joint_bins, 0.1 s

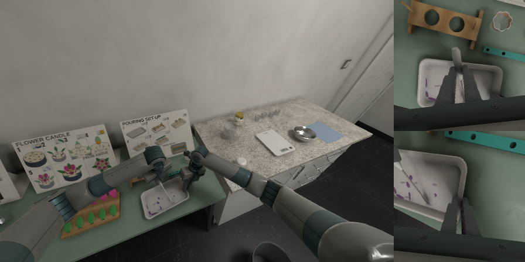R joints 38 16 -59 89 57 -86 33, 523 17 871, -13 32 -94, 36 -87 -34, 9. L joints 45 29 -66 109 41 -103 103, 547 152 935, 16 12 -98, 60 -80 0, 15. Torso joints 901. Base. Head -6 41. Camera 140 -7 1634, 75 -8 -66, -10 -100 0

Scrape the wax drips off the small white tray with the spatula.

128 128 128 128 128 128 128 0 128 128 128 130 128 126 130 0 128 128 128 128 128 128
